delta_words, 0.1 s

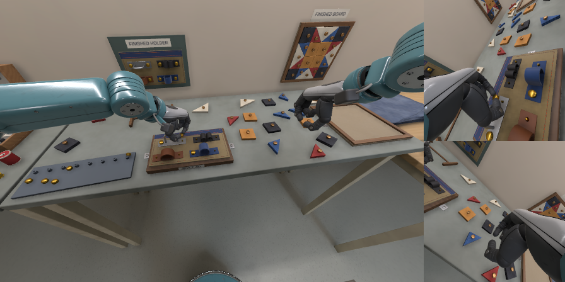R 253 250 309, 0 100 0, -15 0 99, 4, tips 18 33 107, 18 61 108, 6 44 74. L -104 333 348, 0 100 0, -46 0 -89, 3, tips 18 -33 106, 18 -59 108, 6 -44 66. Base. Head -9 46. Camera 381, 0 72 70, 100 0 0

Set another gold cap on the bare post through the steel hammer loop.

R right 0 close 1t500500500i500500500m500499500 L left 1 down 3 close 2t500499499i500502499m500500500
